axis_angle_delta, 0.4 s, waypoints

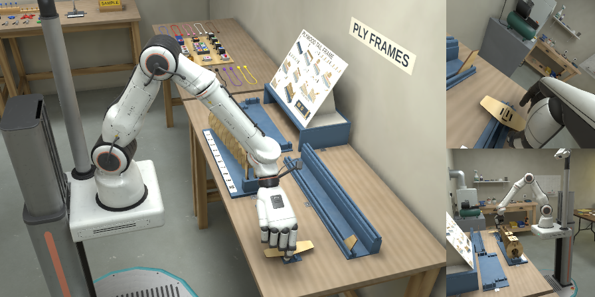R 514 -296 48, 0 -2 -100, 0 -100 2, 46, tips 21 20 177, 21 113 178, 9 62 105, -14 57 93, -31 56 84. Base. Camera 101 -1164 1051, 21 80 -56, 97 -26 0

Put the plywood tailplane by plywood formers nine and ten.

position: -0.1 0.3 -1.3; rotation: 0.02 0.09 1.00 0.5; gripper: 3.9; thumb: 0.0 0.6 0.0; index: 0.0 -0.6 0.0; middle: 0.0 0.0 -0.1; ring: 0.0 0.0 0.0; little: 0.0 0.0 0.0
base: 0.0 0.0 0.0
